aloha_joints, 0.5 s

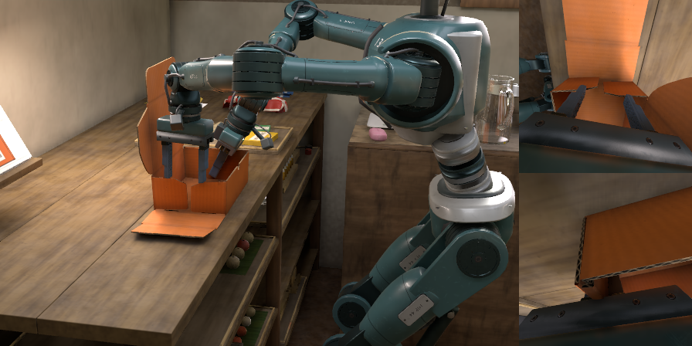R joints 103 16 -125 100 66 -55 95, 509 -51 24, 45 2 -89, -3 100 0, 10. L joints 98 38 -106 90 96 -79 -46, 507 187 88, 2 1 -100, 99 -12 2, 69. Torso joints 319. Base. Camera 32 1606 552, 21 -93 -30, -98 -22 1
[1.716, 0.659, -1.845, 1.576, 1.669, -1.379, -0.799, 0.62, 1.795, 0.274, -2.190, 1.753, 1.151, -0.954, 1.660, 0.09, 0.319, 0.000, 0.000, 0.000]

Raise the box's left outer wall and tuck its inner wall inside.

[1.731, 0.688, -1.836, 1.593, 1.689, -1.406, -0.775, 0.64, 1.776, 0.274, -2.190, 1.751, 1.119, -0.954, 1.677, 0.07, 0.316, 0.000, 0.000, 0.000]
